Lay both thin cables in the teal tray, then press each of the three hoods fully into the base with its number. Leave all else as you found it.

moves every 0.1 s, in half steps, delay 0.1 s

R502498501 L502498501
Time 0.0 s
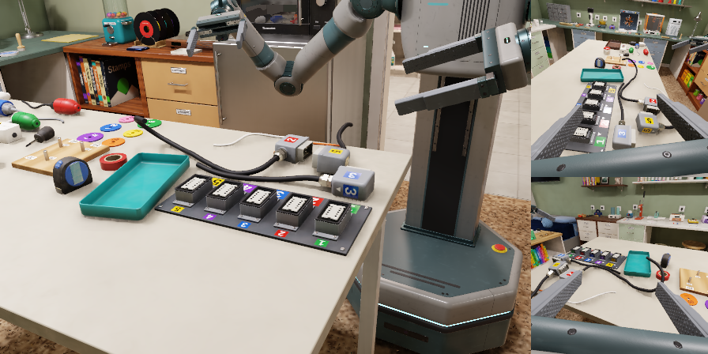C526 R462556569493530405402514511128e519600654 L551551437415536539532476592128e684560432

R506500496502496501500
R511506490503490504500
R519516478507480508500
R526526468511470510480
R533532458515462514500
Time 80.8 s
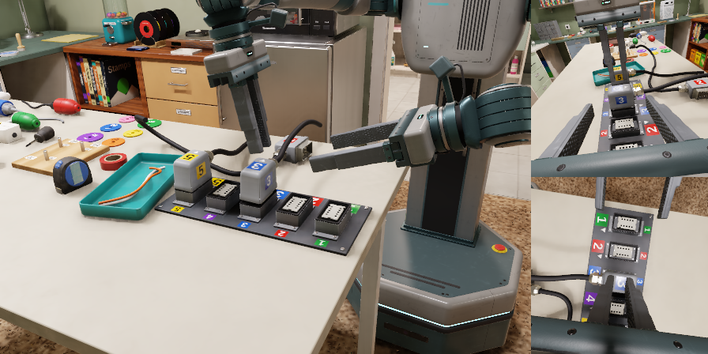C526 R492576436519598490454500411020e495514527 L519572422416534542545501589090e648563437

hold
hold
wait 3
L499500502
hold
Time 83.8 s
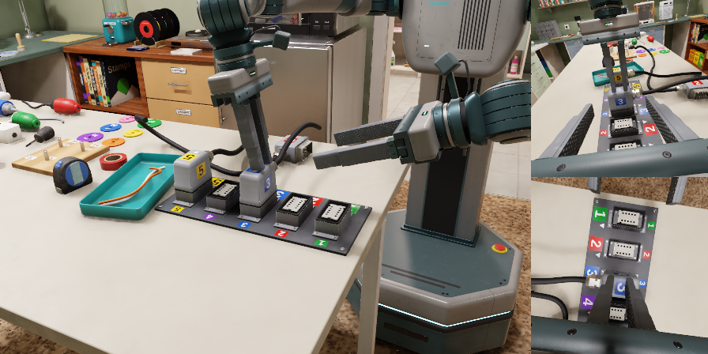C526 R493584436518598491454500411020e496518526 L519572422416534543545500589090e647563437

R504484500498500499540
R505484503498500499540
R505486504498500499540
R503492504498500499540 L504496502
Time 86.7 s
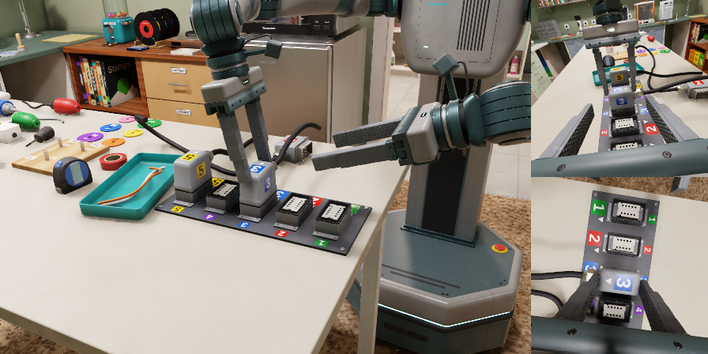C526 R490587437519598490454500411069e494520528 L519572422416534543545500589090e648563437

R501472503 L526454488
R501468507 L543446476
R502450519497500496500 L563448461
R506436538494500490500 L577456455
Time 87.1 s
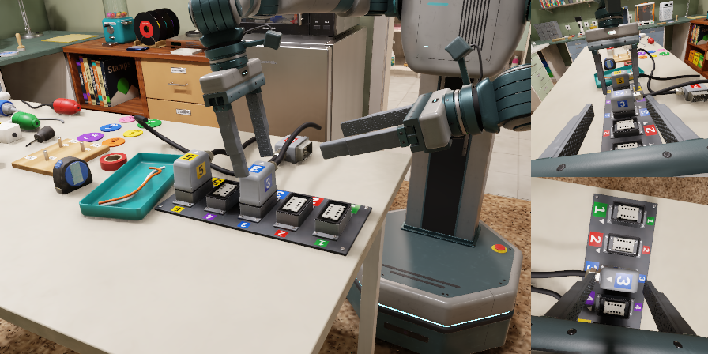C526 R490583437519598490454500411084e494518528 L523565420416534542545500589090e650560436

R514434569488500479500 L573466460
R518444595483502470504e419498623 L559476469
R523466618479502461500 L536486482
R527488633477504456500
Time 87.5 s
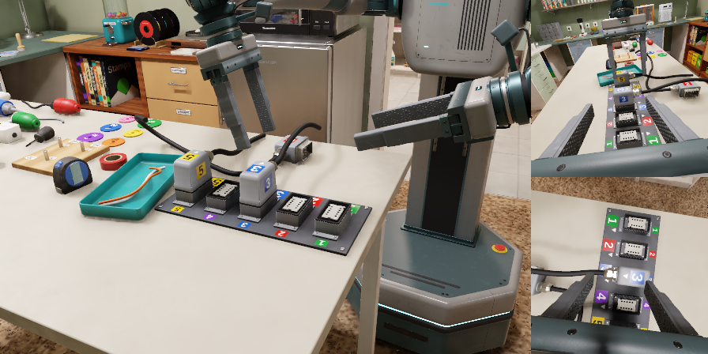C526 R492573450531593482453498412088e481516547 L534560413416534542545500589090e658557433

R530508641476504453500
R533520644474504452500
R533528643474502452500
R533534643474502452503
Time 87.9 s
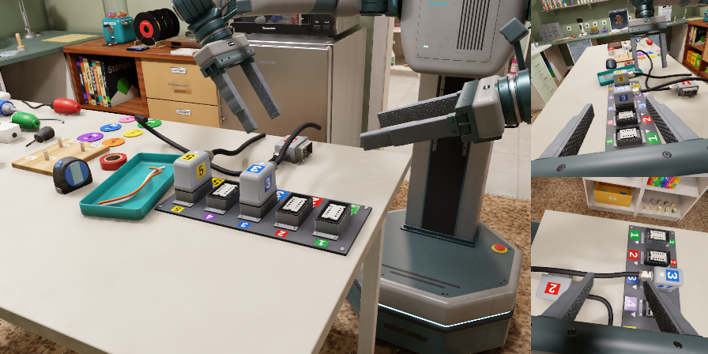C526 R496575469550582471451498413088e472523570 L535560412416534543545500589090e658557433

R531542639476502453500e488570667
R529550634477502456500
R524556620478502458500
R522558606482502464500
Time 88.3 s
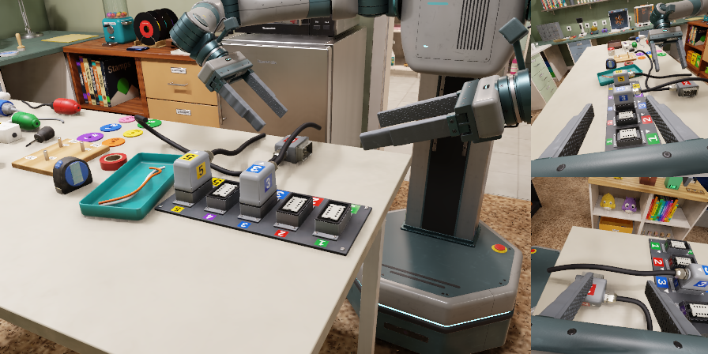C526 R500583493569560459450499414091e469537604 L534560412416534543545500589090e658557433

R516550581485502471500
R512540559490502480500
R508524535
hold
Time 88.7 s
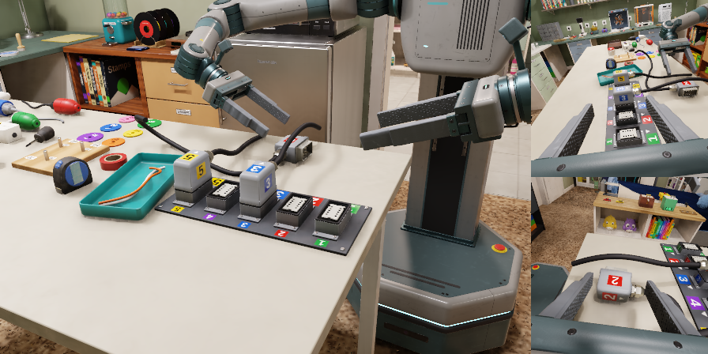C526 R502591503575548454448499414091e470542616 L534560412416534543545500589090e658557433

hold
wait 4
L504498500
hold
L507498499
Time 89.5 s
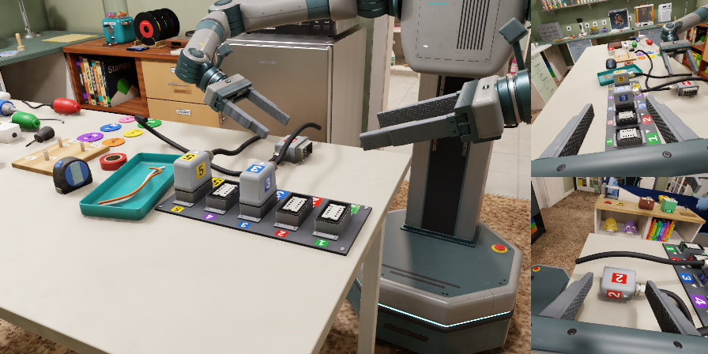C526 R502591504576547454449500414091e471542617 L534560412416534543545500589090e658557433

hold
hold
hold
hold
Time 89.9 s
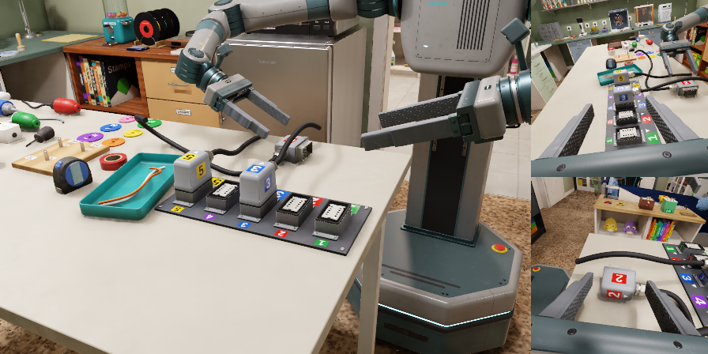C526 R502591504576547454449500414091e471542616 L535560412416534543545500589090e659557433

R523510489 L502498501
R543522474501500503500
R564534464
R568538460
R560534467
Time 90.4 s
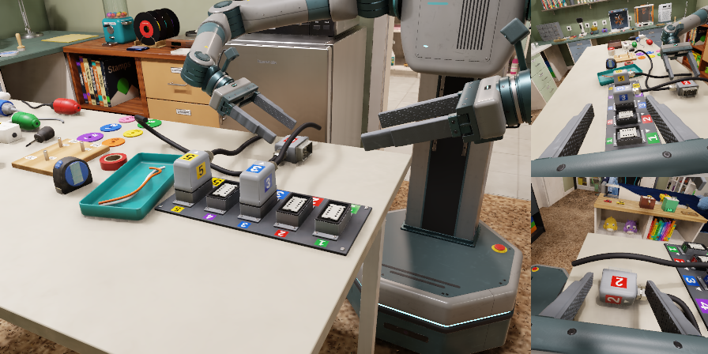C526 R507594501575548455449500414091e470543614 L535560412416534543545500589090e658557433

R543524476e498512472
R527512486500502500500
hold
hold
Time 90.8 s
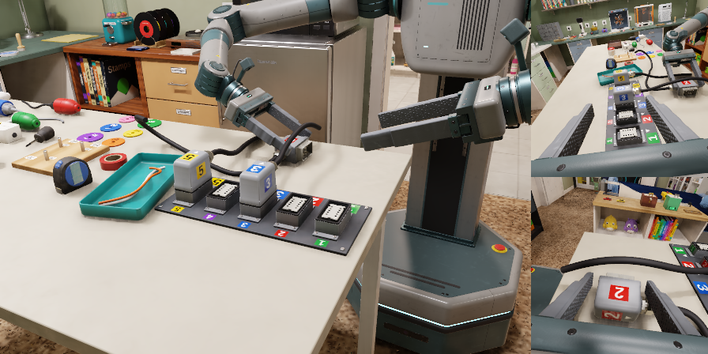C526 R515599496575548455448500414091e470546610 L535560412416534543545500589090e658557433

R504500500
hold
R502500501500500500460
R502498501500500500460
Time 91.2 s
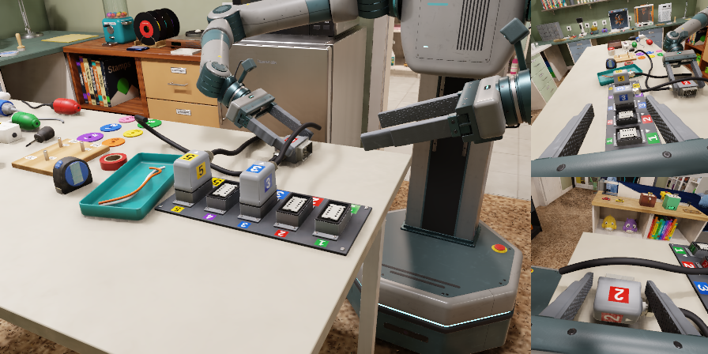C526 R515599496575548454448500415091e470546610 L535560412416534543545500589090e658557433

R502498501500500500460
R502498501500500500490
R502498501500500500490
R502498501500500500490
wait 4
R501492503502500501500
R497486505503502499500
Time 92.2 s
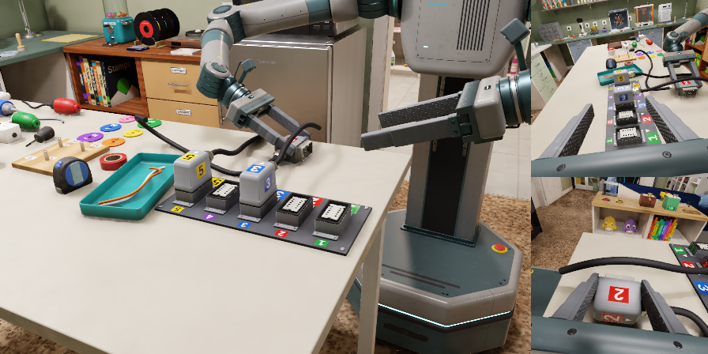C526 R515599496575548454448500415072e470546610 L535560412416534543545500589090e658557433

R489472513507508495500
R483462516511514490500
R479452516518522486500
R480446515522530482500
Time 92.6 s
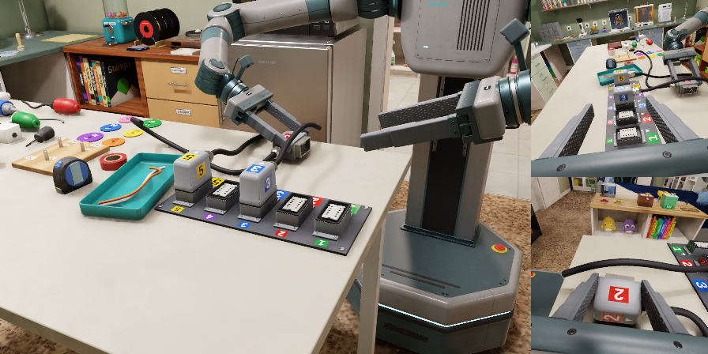C526 R513596498575547453444506417072e470543613 L535560412416534543545500589090e658557433

R486444506525534476500
R496444500525536472500
R502444492523536471500
R506446487523536471500
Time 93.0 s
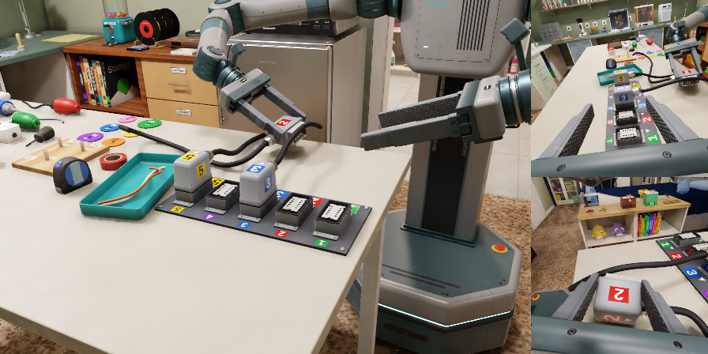C526 R511587499571545446432524430072e471540619 L535560412416534543545500589090e658557433

R508446484525538472500
R510446485525536470500
R510448485527536471500
R510450485527536471500
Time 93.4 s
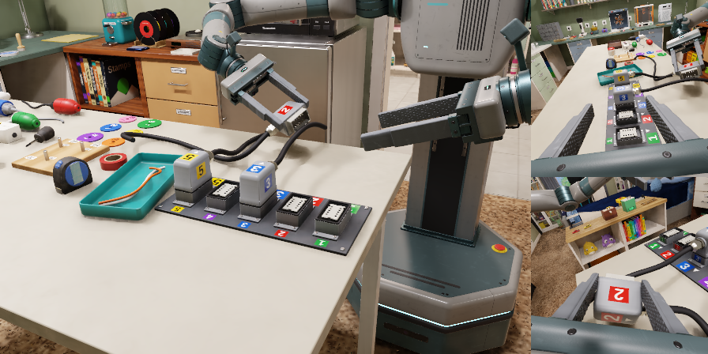C526 R512579496567542438426544449072e471537622 L535560412416534543545500589090e658557433

R512454484529534472500
R512458484530534474500
R512462484531532473500e496470494
R512464484533532474500e496472485
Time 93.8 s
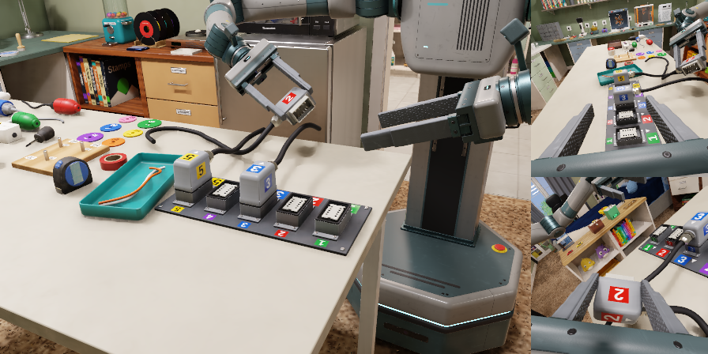C526 R513573494561542433427562472072e471533623 L535560412416534543545500589090e658557433

R512468484534530474500e494470480
R515472483537528473500
R513474482539528474500
R515476483541528475500
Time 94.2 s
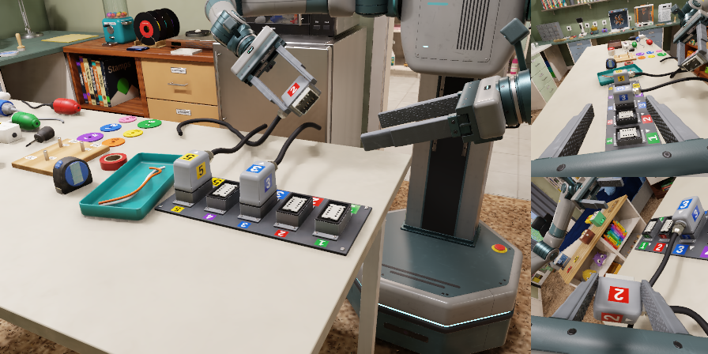C526 R515568491557546432434575496072e470529621 L535560412416534543545500589090e658557433

R515476483540526477500
R516476481540528477500
R517476479542528478500
R517478475542530478500
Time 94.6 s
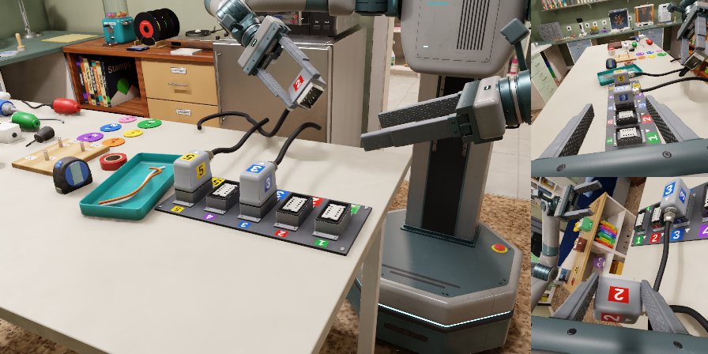C526 R517565488554553435446582522072e469524615 L535560412416534543545500589090e658557433

R517480470541530480500
R514482467542530482500
R515486460542532482500e497450428
R513488455541534484500e501444420
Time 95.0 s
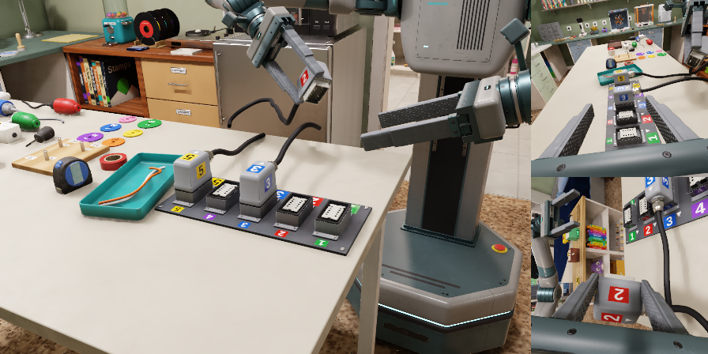C526 R519562483550561439461579547072e469517606 L535560412416534543545500589090e658557433

R511492450540534486500e504442413
R507494444540534486500e508440410
R504498440540534486500
R501502434540534486500
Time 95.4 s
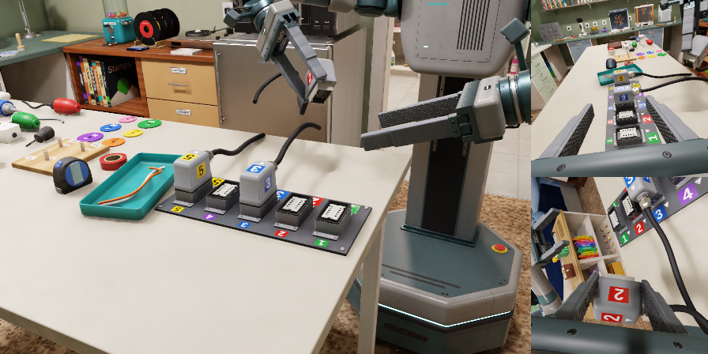C526 R521562474545569444479569569072e470508593 L535560412416534543545500589090e658557433

R496506429540534486500
R490510424540534486500
R483514416540534486500
R476520411542532487500
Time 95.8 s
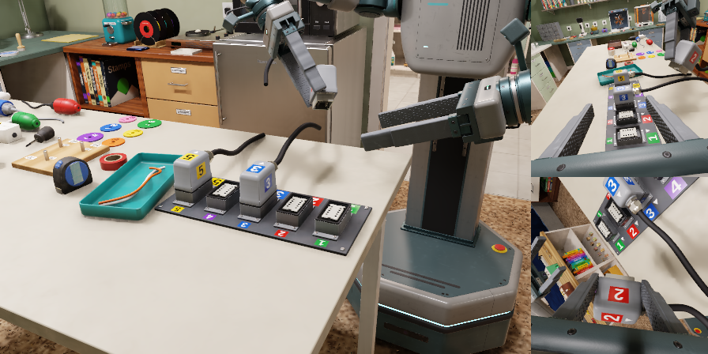C526 R520563463542577452498554584072e473502576 L535560412416534543545500589090e659557433

R472526407543532485500
R468530405543532485500
R465538408542532487500
R465546412541532489500
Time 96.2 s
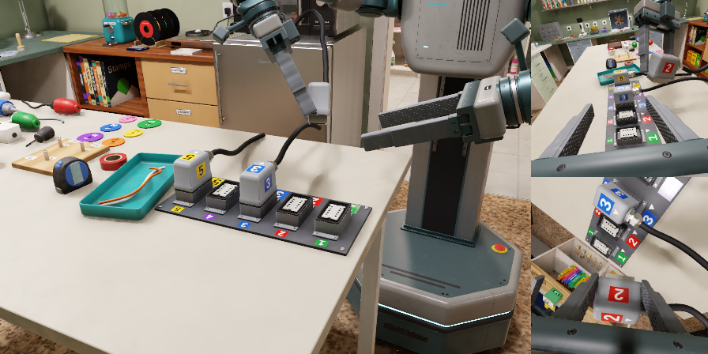C526 R515568448541584464517532593072e480502554 L535560412416534543545500589090e659557433

R463560420542532491500
R462570431541532493500
R465578443539530497500
R468576456537526498500
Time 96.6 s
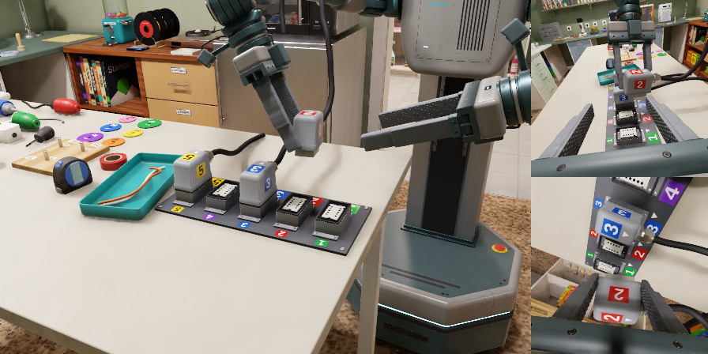C526 R509576436541588475532512594072e488506538 L535560412416534543545500589090e659557433

R474564470529522500500
R483548481520516501500
R490528493513510502500
hold
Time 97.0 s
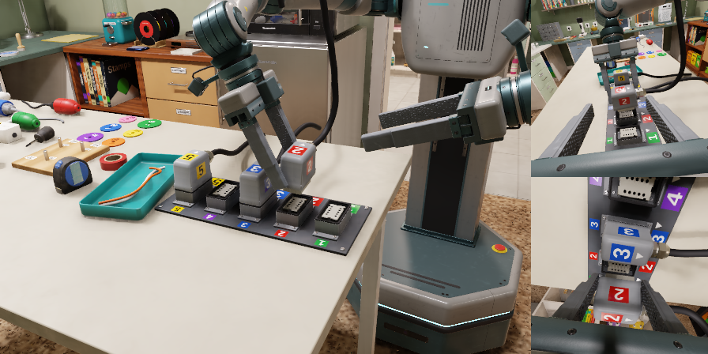C526 R504588429539591486545495589072e501517521 L535560412416534543545500589090e659557433

hold
R502498505500500500500
hold
hold
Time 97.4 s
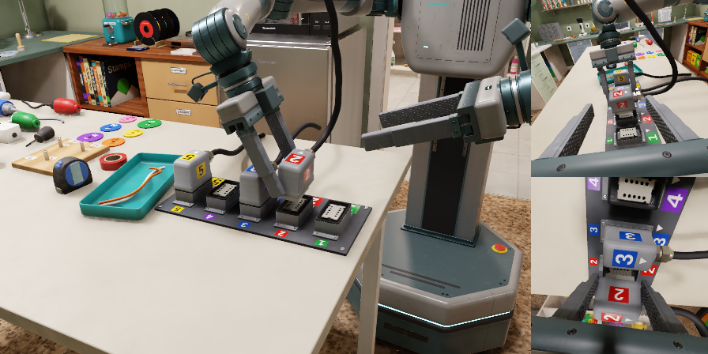C526 R504590429538592487546494589072e502517520 L535560412416534543545500589090e659557433

R501494503499500497500
hold
R503496504
hold
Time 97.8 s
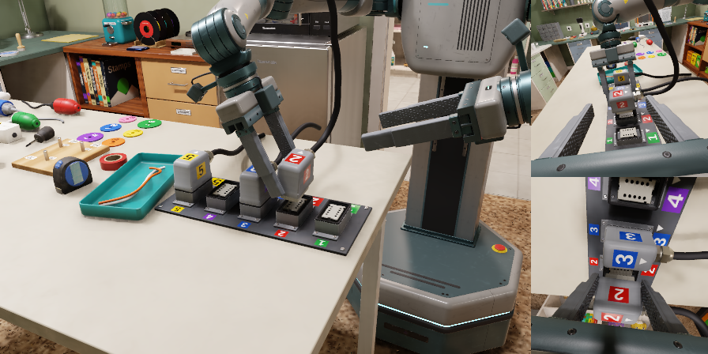C526 R504589428538591486546494589072e502517520 L535560412416534543545500589090e659557433

hold
hold
hold
hold
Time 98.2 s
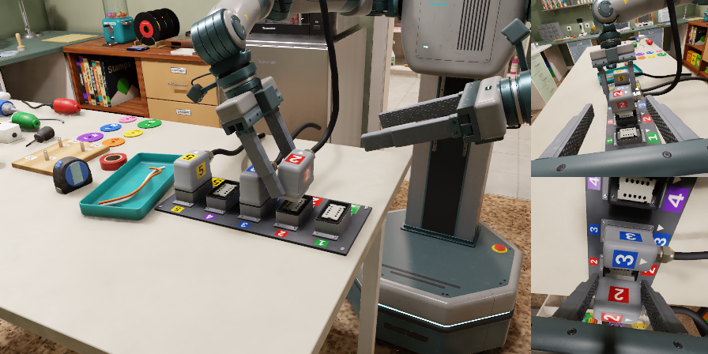C526 R504590428539591486546494589072e502518520 L535560412416534543545500589090e659557433

hold
hold
hold
hold
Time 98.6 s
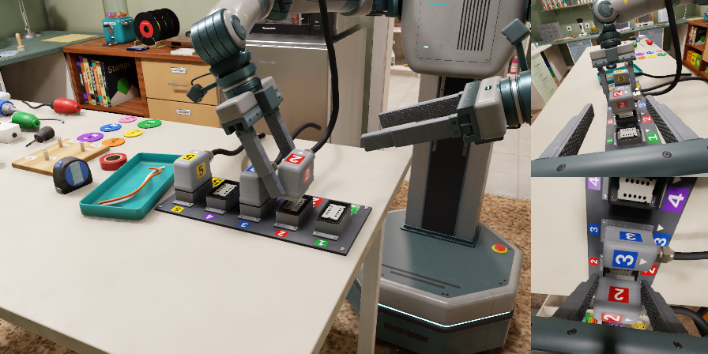C526 R504590428539591486546494589072e502518520 L535560412416534543545500589090e659557433

hold
hold
hold
hold
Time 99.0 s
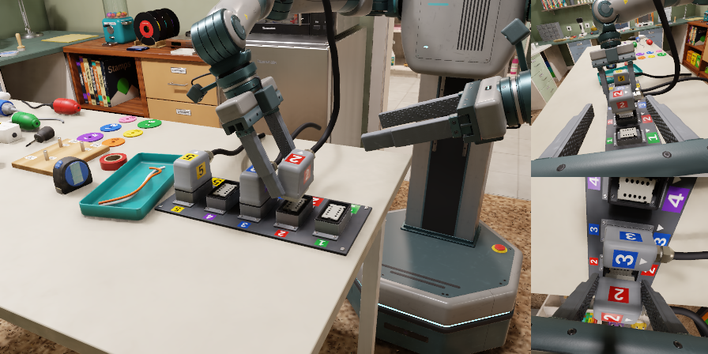C526 R504590428539591486546494589072e502518520 L535560412416534543545500589090e659557433

hold
hold
hold
hold
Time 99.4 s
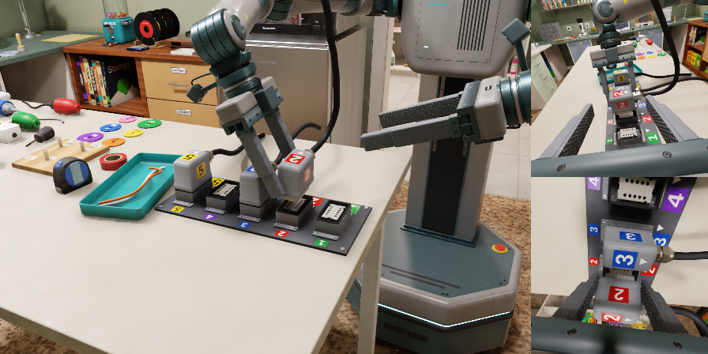C526 R504590428539591486546494589072e502518520 L535560412416534543545500589090e659557433

hold
hold
hold
hold
